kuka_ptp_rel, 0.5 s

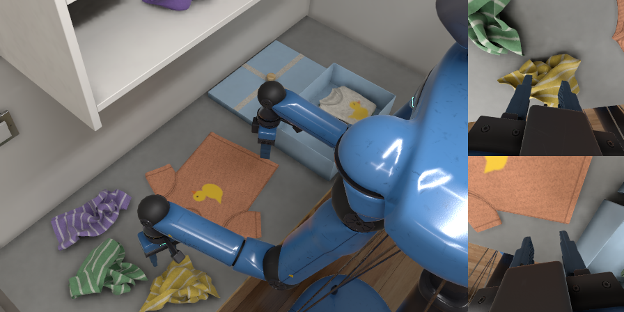R joints -17 12 98 0 -111 -14, 483 -89 157, 0 0 -100, 51 -86 0, 42. L joints 18 11 92 0 -103 -40, 484 350 116, 0 1 -100, -38 -93 -1, 42. Torso joints 786. Base. Camera -37 705 1333, 39 -48 -79, -77 -64 1

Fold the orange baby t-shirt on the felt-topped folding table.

R: PTP_REL {A1 2.16, A2 0.76, A3 -3.77, A4 -0.40, A5 3.04, A6 -19.26}
L: PTP_REL {A1 -5.44, A2 -1.50, A3 1.27, A4 0.15, A5 0.34, A6 -7.95}
